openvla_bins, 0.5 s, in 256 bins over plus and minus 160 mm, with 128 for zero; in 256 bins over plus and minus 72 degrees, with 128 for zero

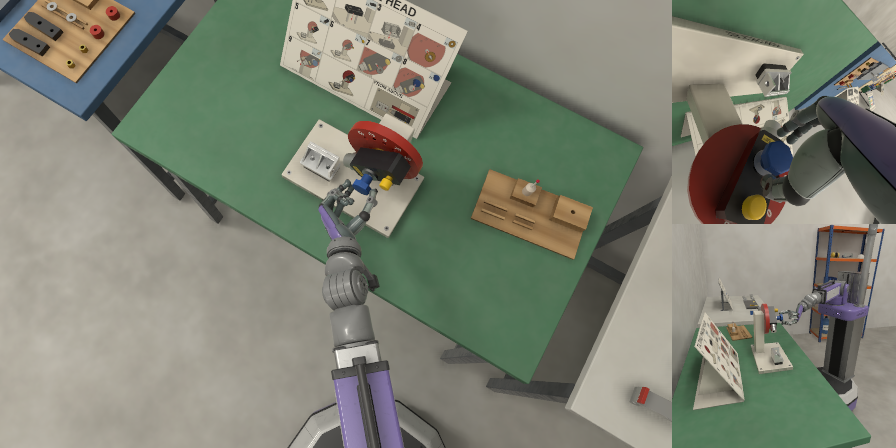R 48 -68 1045, 52 -82 23, -71 -26 65, 51, tips 16 14 122, 24 81 123, 6 80 123, -9 32 79, -18 32 70. Base. Camera 1201, -1 -27 -96

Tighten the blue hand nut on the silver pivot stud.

130 128 129 80 206 107 139 128 128 128 128 128 128 128 128 128 128 128 128 128 128 129 128 128 128
